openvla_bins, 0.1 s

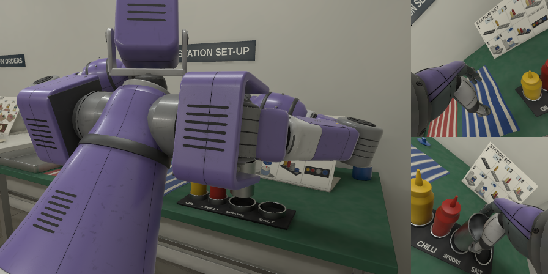R 116 89 896, 0 98 19, 47 -17 87, 69, tips 15 4 125, 24 88 125, 6 88 125, -10 43 56. L -140 -32 1009, 0 98 20, -46 17 -87, 70, tips 15 -4 125, 24 -88 126, 6 -89 126, -10 -40 66. Base. Camera 402, 0 -98 -19

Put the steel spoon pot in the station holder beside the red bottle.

128 131 129 128 128 128 144 128 128 128 128 128 128 128 128 128 128 128 128 128 128 128 128 128 128 185 128 128 128 128 128 128 128 128 128 128 128 128 128 128 128
